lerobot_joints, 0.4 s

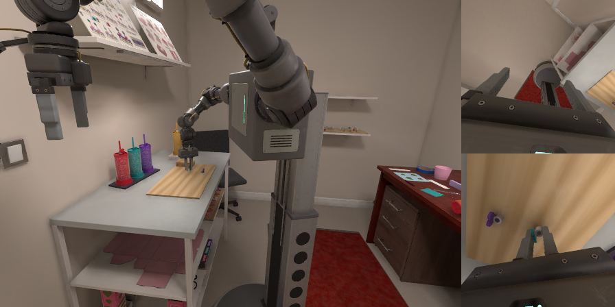R joints 85 84 -124 111 -53 -14 4, 298 -545 890, 0 0 -100, 95 31 0, 19. L joints 138 28 -132 88 -78 41 139, 548 319 1300, 0 0 -100, 0 -100 0, 110. Torso joints 856. Base. Camera 350 805 1380, -22 -93 -28, -98 22 2
{"right_j1.pos": 84.6, "right_j2.pos": 84.0, "right_j3.pos": -124.0, "right_j4.pos": 110.9, "right_j5.pos": -52.8, "right_j6.pos": -13.8, "right_j7.pos": 4.5, "right_grip.pos": 17, "left_j1.pos": 138.2, "left_j2.pos": 28.4, "left_j3.pos": -131.8, "left_j4.pos": 88.3, "left_j5.pos": -77.7, "left_j6.pos": 41.4, "left_j7.pos": 138.7, "left_grip.pos": 100, "t1.pos": 856.1, "forward.pos": 0.0, "left.pos": 0.0, "turn_left.pos": 0.0}

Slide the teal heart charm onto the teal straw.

{"right_j1.pos": 94.0, "right_j2.pos": 84.8, "right_j3.pos": -113.9, "right_j4.pos": 118.7, "right_j5.pos": -72.2, "right_j6.pos": -8.8, "right_j7.pos": 20.0, "right_grip.pos": 0, "left_j1.pos": 138.0, "left_j2.pos": 28.1, "left_j3.pos": -131.9, "left_j4.pos": 87.8, "left_j5.pos": -77.6, "left_j6.pos": 41.5, "left_j7.pos": 138.5, "left_grip.pos": 100, "t1.pos": 856.1, "forward.pos": -0.1, "left.pos": 0.0, "turn_left.pos": 0.0}
